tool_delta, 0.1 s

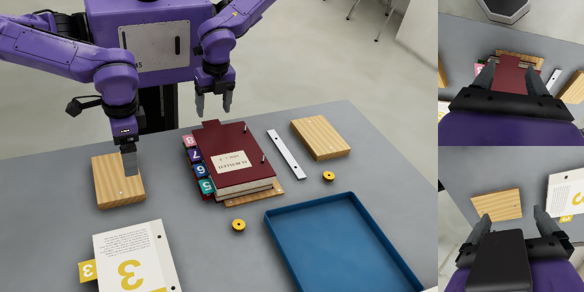R -168 590 598, 0 100 0, 32 0 -95, 94. L 20 618 815, 0 100 1, 94 -1 33, 65. Base. Camera 726, 4 68 73, 100 -6 0

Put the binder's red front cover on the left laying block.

R500500500500500500500 L502496514501500500502
